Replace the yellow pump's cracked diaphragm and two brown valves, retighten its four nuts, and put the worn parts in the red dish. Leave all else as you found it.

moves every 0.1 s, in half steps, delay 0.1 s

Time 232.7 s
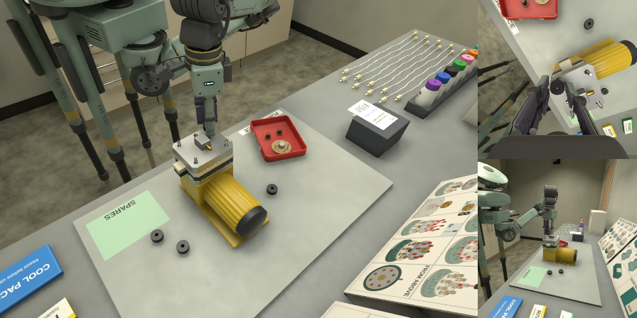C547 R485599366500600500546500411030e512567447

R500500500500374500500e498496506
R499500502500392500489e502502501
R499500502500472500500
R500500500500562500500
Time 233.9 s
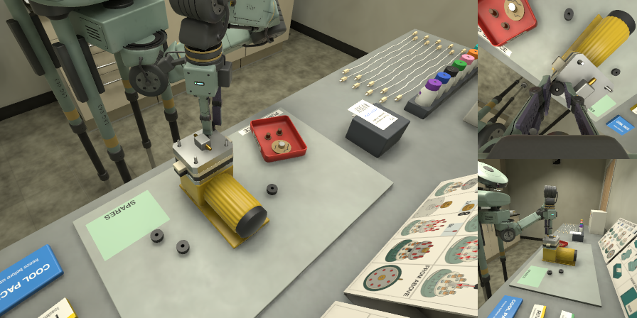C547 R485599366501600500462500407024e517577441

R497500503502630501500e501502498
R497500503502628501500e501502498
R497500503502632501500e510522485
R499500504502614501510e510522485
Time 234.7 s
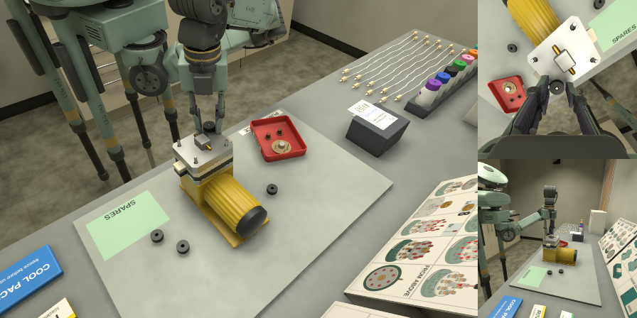C547 R485599367500600500403500475030e515572444

R501500498500372500500e476462525
R501500498500372500500e490486509
R501500498500376500500e499500502
R502498501500374500500e502500501
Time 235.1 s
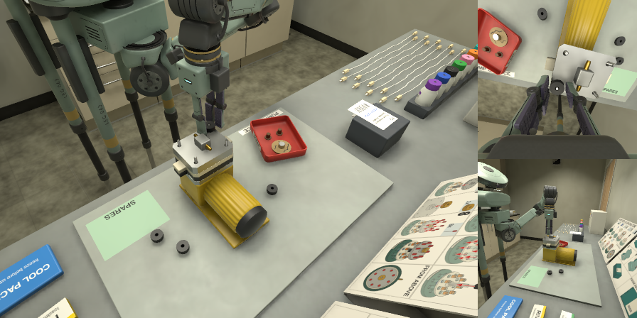C547 R485599366500600501459501409030e511567447

R500498500498372499500e502502501
R500500500498374499500e501502503
R500502500500372500500e499500502
R502500501500372500500e503504497
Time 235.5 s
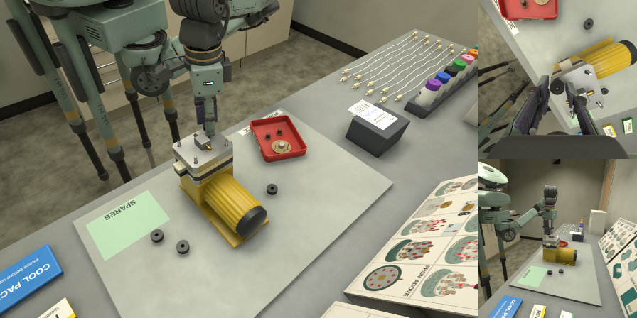C547 R485599366500600500545500411030e512567448

R502500501500372500500e503504497
R500500500500390500489e500502500
R499500502500472500500
R500500500500562500500
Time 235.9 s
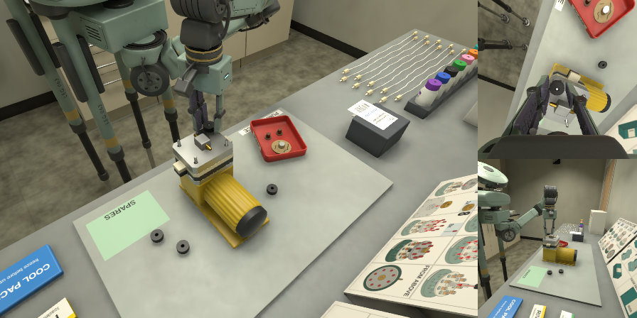C547 R485599366500600500595500470028e512568447

R500502500500614500500
R498502499500628500500e523542468
R498502499502628501492e507512488
R498500499502630501500e501500498
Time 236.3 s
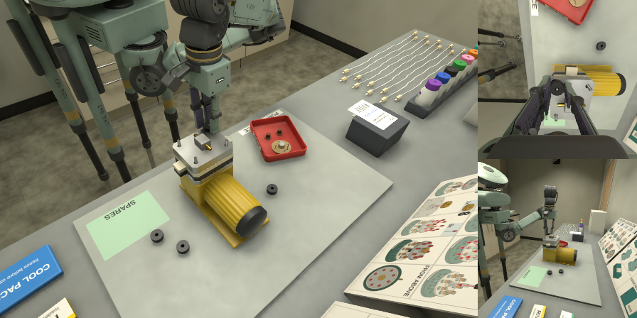C547 R485599366500600500548500412023e517576442

R497500501502628501500e499498502
R497500501499630502500e499498502
R497500501502628501500e499498502
R497500501502628501500e500500500
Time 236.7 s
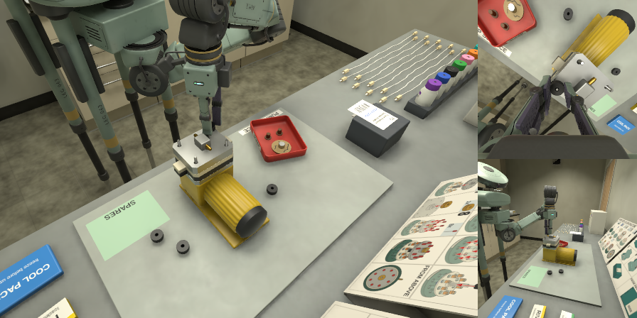C547 R485599366500600500461500408023e517576442

R497500503502626501500e501502498
R497500503502628501500e503504499
R499500504502626501500e511524483
R499500504502612501510e511526481
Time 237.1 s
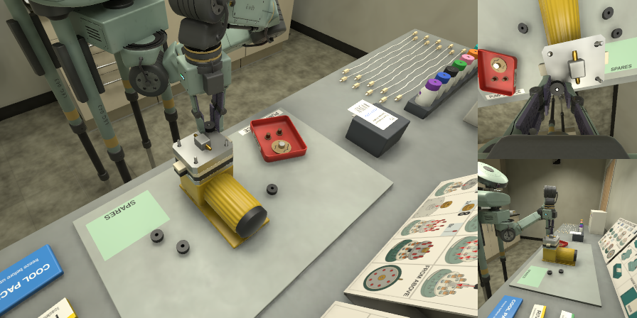C547 R485599366500600500404500472023e518578440

R499500504502528501507e498494506
R499500502500436500500
R500500500500384500500e466434545
R501500498500374500500
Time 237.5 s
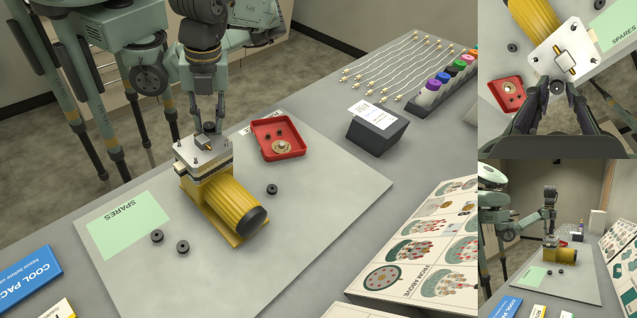C547 R485599367500600500403500475030e515572444

R501500498500372500500e476460525
R500500500500372500500e493488508
R500500500500374500500e502502501
R502500501500376500500e500502500
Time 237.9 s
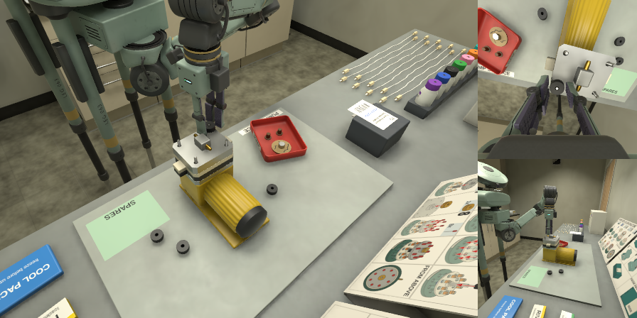C547 R485599366500600500459500409030e512567447

R500500500500372500500e500502500
R502500501500372500500e500502500
R500500500501372498500e499498502
R500500500501372498500e497496503
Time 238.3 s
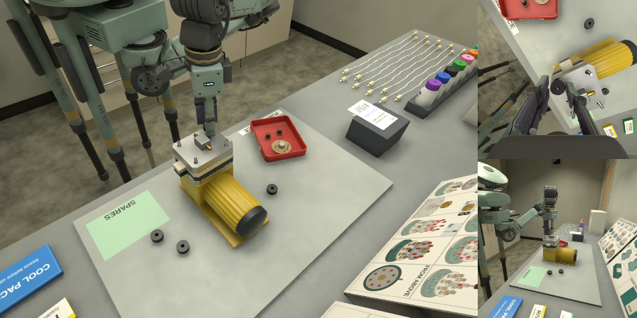C547 R485599367500600500545501411030e512567448

R500500500501372498500e503504499
R502500501500380500500e502502501
R502500501500422500500
R500500500
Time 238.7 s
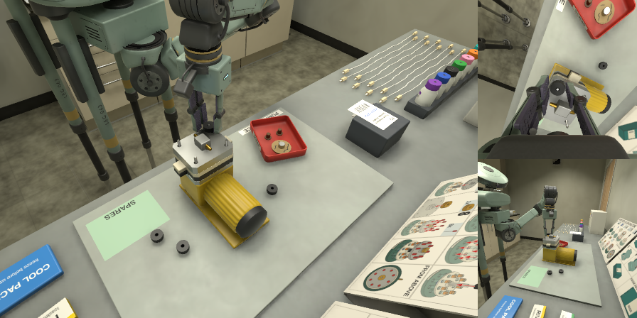C547 R485599367500600500597500475030e511566448

hold
hold
R500500500498550499488
R500500500498598499500
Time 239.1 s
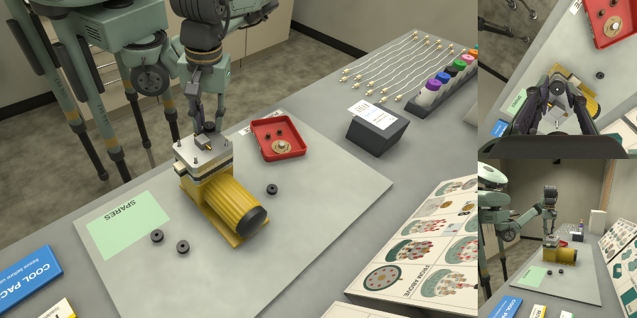C547 R485599367500600501598500479030e512568447

R501500498500626500500
R499502497502626501500e522542470
R498502499500628500500e507514488
R500502500500626500500e499498502
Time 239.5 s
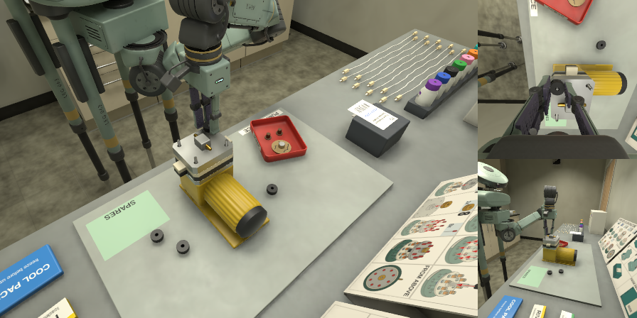C547 R485599366500600500547500412024e517577441

R500502500500626500492e497496501
R500502500500626500500e499498502
R500502500502626501500e500500500
R498502499502626501500e500500500
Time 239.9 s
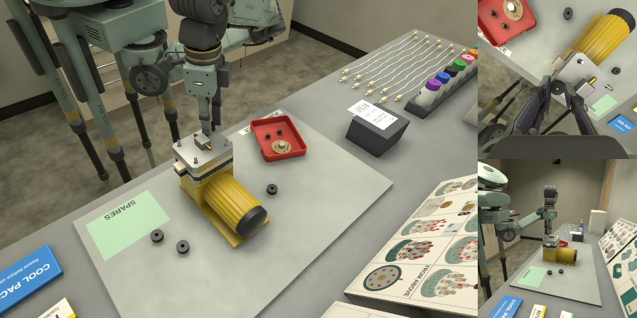C547 R485599366500600500461500408023e517576442

R498502499502626501500e500502500
R497502501502626501500e501502498
R497502501502630501500e511524483
R499502502502612501510e512528479
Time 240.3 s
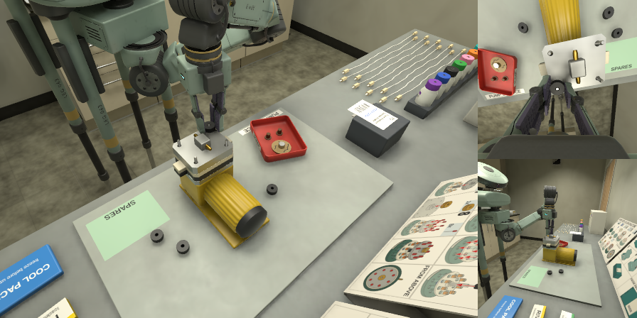C547 R485599366500600500404500472023e518578441

R497500501502528501506e499496504
R498500499500438500500
R500498500500384500500e466434545
R500500500500374500500
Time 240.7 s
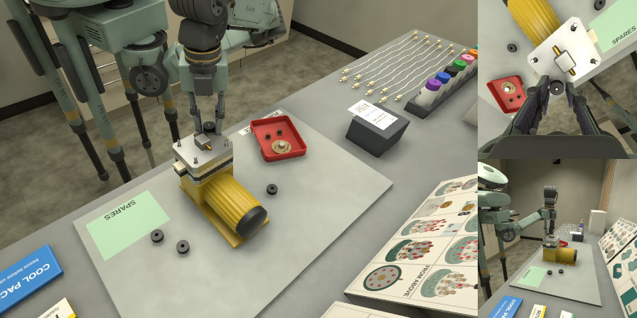C547 R485600366500600500403500476029e515573444

R502500501500370500500e476460525
R500500500500376500500e495490507
R501500498500376500500e502502501
R501500498500372500500e500500500
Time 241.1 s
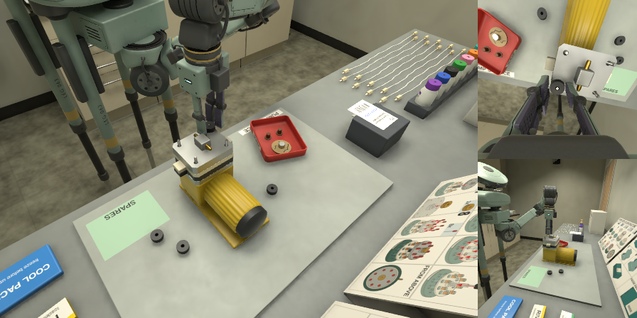C547 R485600366500600500459500409029e512567447

R500500500500372500500e500502500
R502500501500374500500e502502501
R502500501501376498500e499498502
R500500500501372498500e497494503
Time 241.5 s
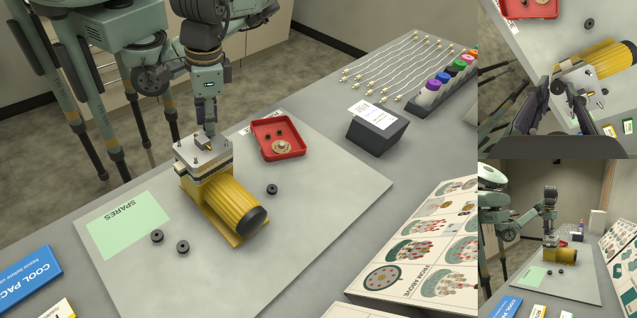C547 R485600366500600500545500411029e512567448

R500500500500372500500e497496503
R500500500500382500500e501500503
R502500501500424500500
R500500500500468500500e500500500
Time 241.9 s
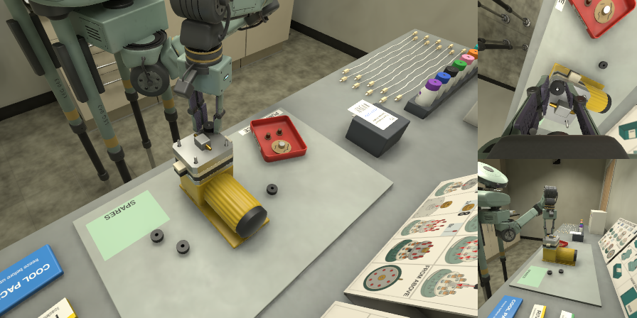C547 R485600366500600500597500475029e511566448

hold
hold
R500500500500546500486
R500500500498592499500
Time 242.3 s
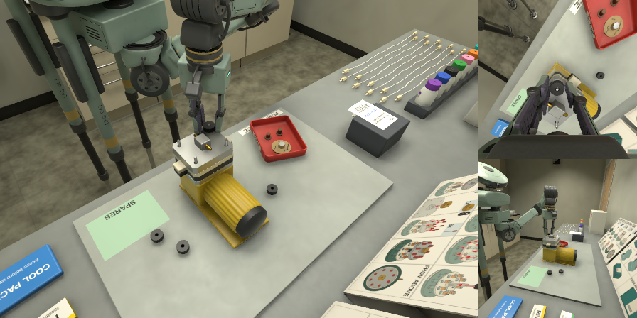C547 R485600367500600500598500479029e512568447

R501500498500618500500
R500500500500618500500e519538471
R498500499500618500500e505508493
R498500499500616500500e497494503
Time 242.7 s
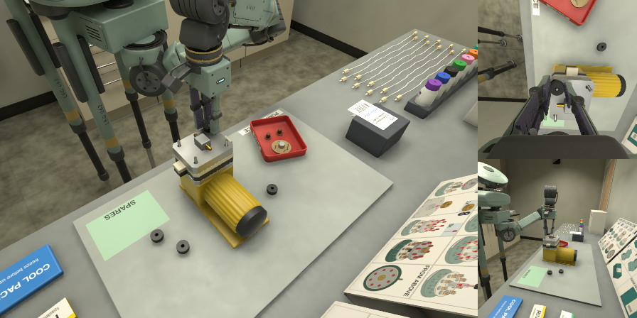C547 R485599366500600500552500415024e517576442

R498500499500618500500e501502498
R497500501500620500500e502506494
R497500501500618500500e501502498
R497500501500620500500e497494503
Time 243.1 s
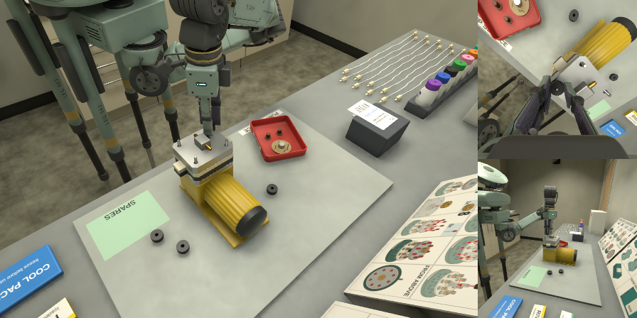C547 R485600366500600500472500404024e517577441

R497500501500618500500e499496504
R497500501502618501500e501502498
R499500502502620501500e504508495
R499500502502602501510
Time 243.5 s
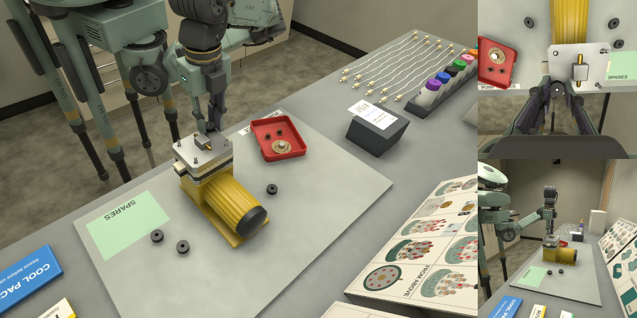C547 R485600366500600500410500456024e517577441

R500500500500496500506e500500500
hold
hold
hold
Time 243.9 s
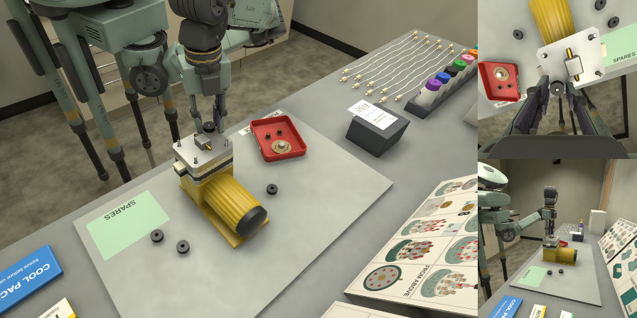C547 R485599366500600500407500463030e517577441

hold
R500500500500456500500
R500500500500418500483
R499498502500432500500
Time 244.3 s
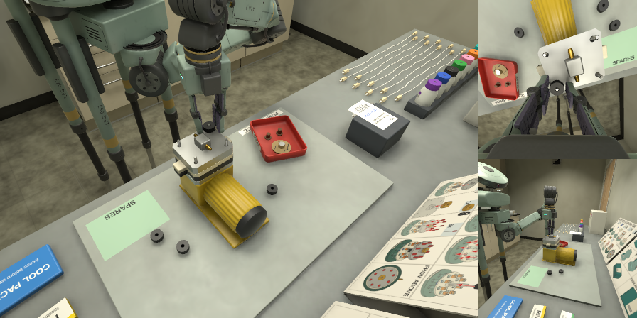C547 R485600366500600500416500446029e515573444

hold
hold
R498500499500500500500
hold
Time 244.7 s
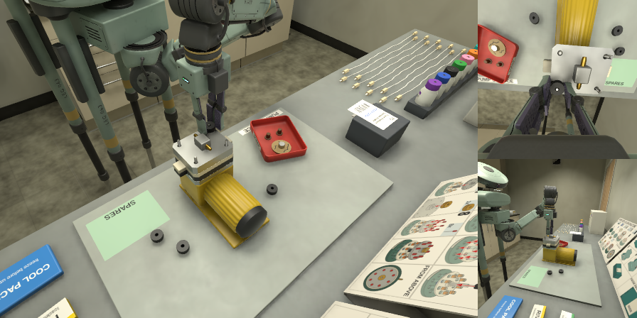C547 R485600366500600500429500430023e514571445

hold
hold
R499500502500514500500
R499500502500528500500
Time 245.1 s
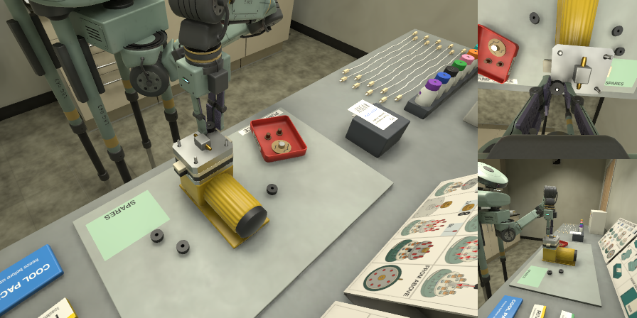C547 R485600366500600500429500430023e514572445

R497500501500536500500e508516490
R497500501500536500500
R497500501499528502500
R499500502499520502500
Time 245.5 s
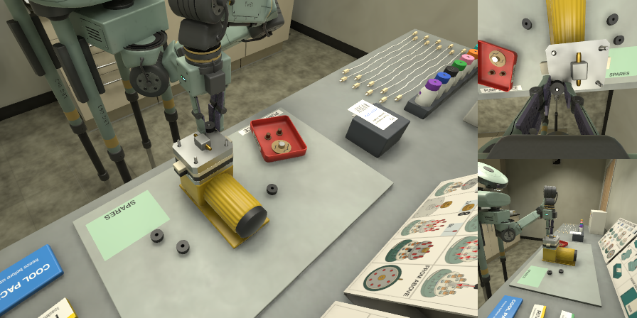C547 R485600366501600500415500447023e516575443

R500500500500498500500
hold
hold
hold
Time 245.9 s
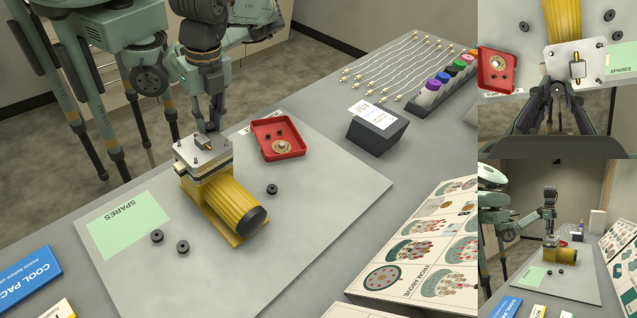C547 R485600366500600500414500448023e516575443

hold
R499500502500500500510
R499500502500500500507
hold
hold
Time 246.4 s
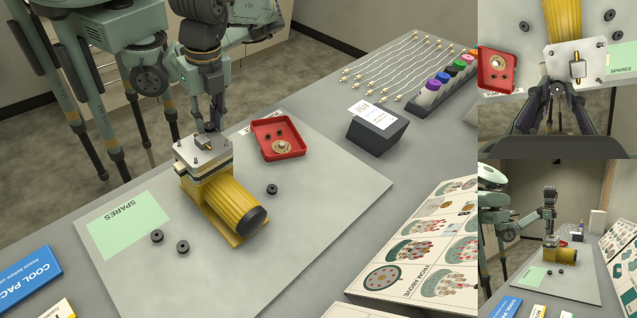C547 R485600367500600500414500448030e516575443

R501498498
R500480500
R500458500500498500500
R498446493500484500500
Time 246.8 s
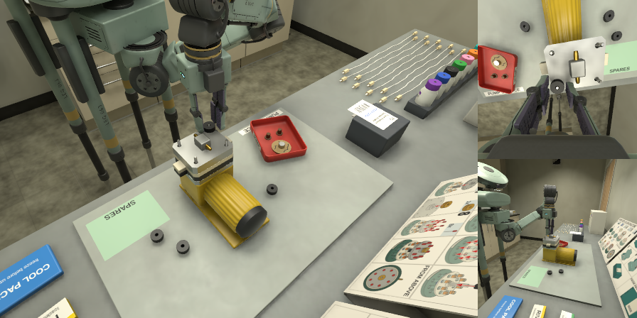C547 R485596366500600500415500448030e515573442

R494446481500464500510
R489458455500432500500
R483470427500406500500e463448445
R479484409500388500500e474474415
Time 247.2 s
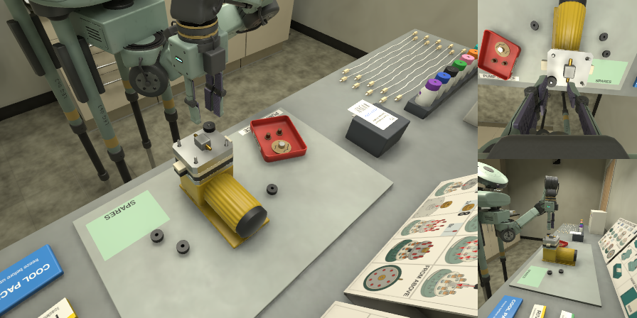C547 R483586358500600500445500417040e508562436

R479496402500386500500e483498402
R479510402498384499500e483506404
R476520404498384499500e480508411
R477534408498382499500e478510421
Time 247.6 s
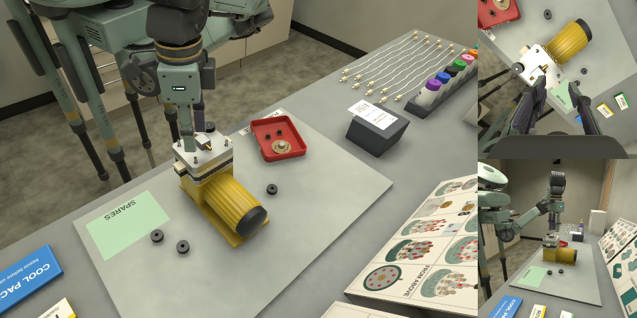C547 R479587338500600500523500403040e504562417

R480546416498386499500e481516431
R483562425498386499500e494536436
R484576434498382499500e504548439
R488588446498382499500e507540460
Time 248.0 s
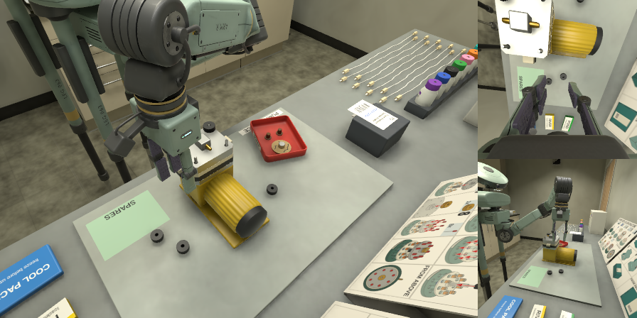C547 R475599323500600500587500450040e502568403

R491594460498384499500e512540473
R493596472498384499500e515536484
R497600480500386500500e516536491
R498594489500394500500e518540496
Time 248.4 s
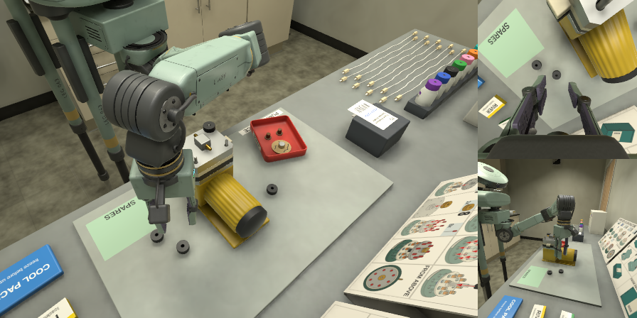C547 R474618316500600501596500528040e504575399

R498582495498406499500e518536498
R498552499498438499500
R500524500
R500504500499494502500
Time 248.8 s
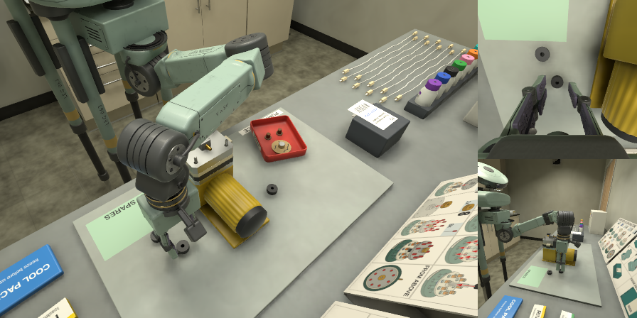C547 R473630315501600500573500568040e506580398

hold
R500500500500500500500
hold
hold
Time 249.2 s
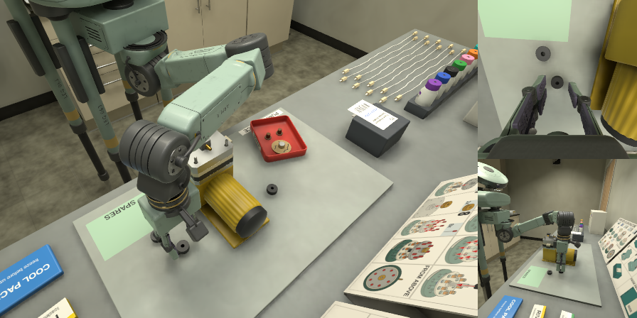C547 R473630315500600500573500569040e507580398

hold
R502514501
R503526499
R503532499
R500524500500500500478
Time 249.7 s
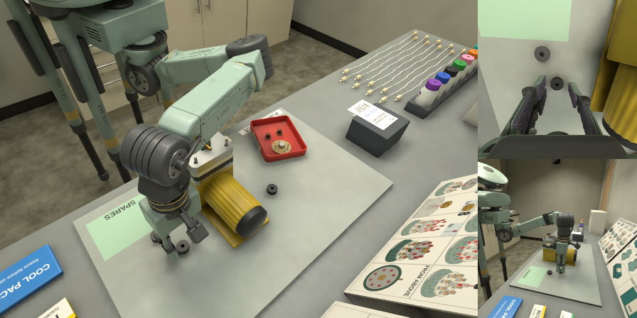C547 R473633315500600500573500568040e507582398

R500514500
R500506500
hold
R500502500
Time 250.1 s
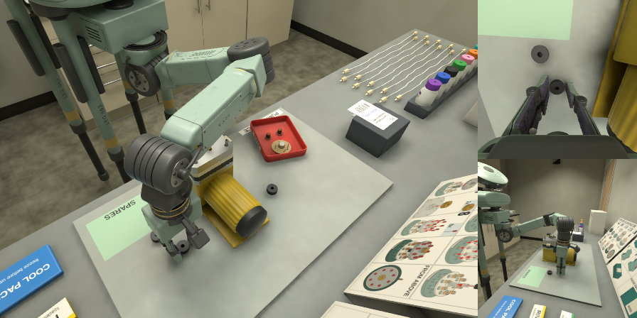C547 R473636315500600500573500568024e508583398

hold
hold
R499470502500478500492
R501434503500452500500
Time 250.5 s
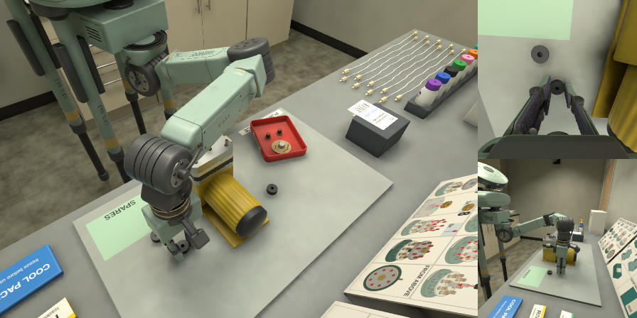C547 R473636315500600500572500569023e507582399

R502398505500430500500e485466505
R503384510500418500500e481460506
R504378518500410500500e482460508
R508378531500408500500e480452518
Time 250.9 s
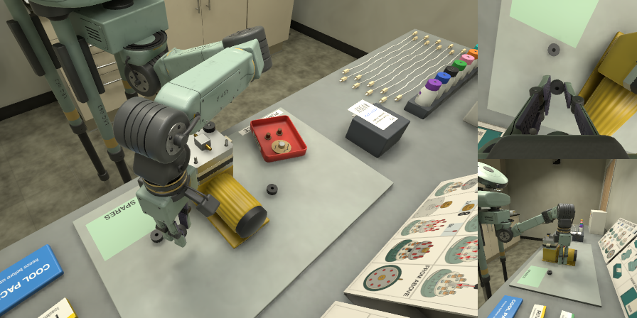C547 R474616317500600500529500596023e504573400

R512390547502410501500e492464527
R517404564502410501500e498464544
R521432585502412501500e510462574
R524462596502418501500e516466594
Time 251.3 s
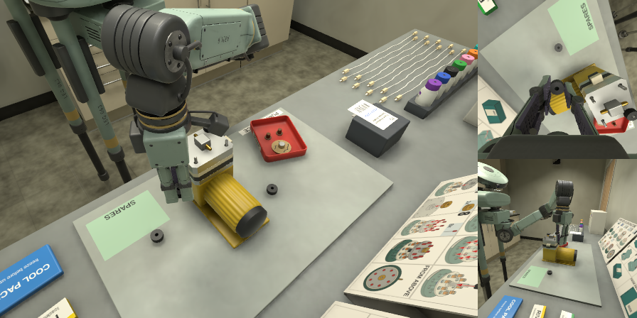C547 R476594327500600499466501594023e503565410

R520496582502432501500e520482584
R514518559502448501500e517496564
R508522531502472501500
R504512512502490501500
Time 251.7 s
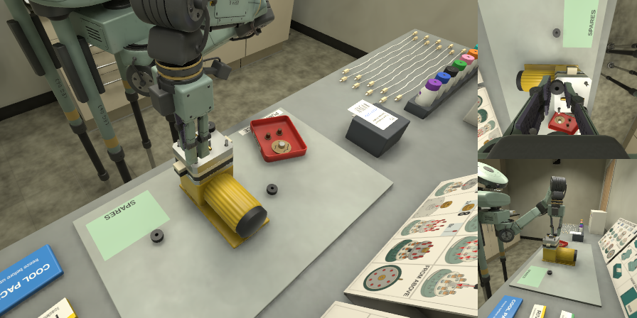C547 R480593342500600499429500571023e507563424

hold
hold
hold
R500502500
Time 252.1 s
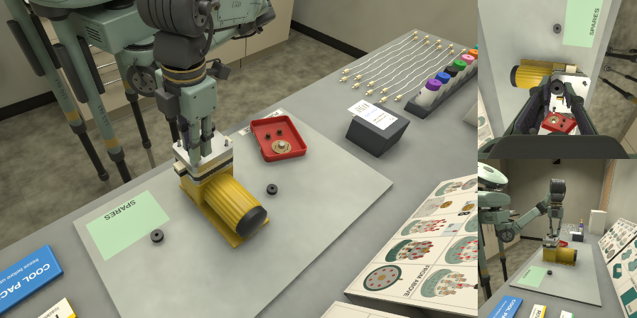C547 R480594343500600500428500570023e507563424

R498506499
R500508500
R500510500
R500510500
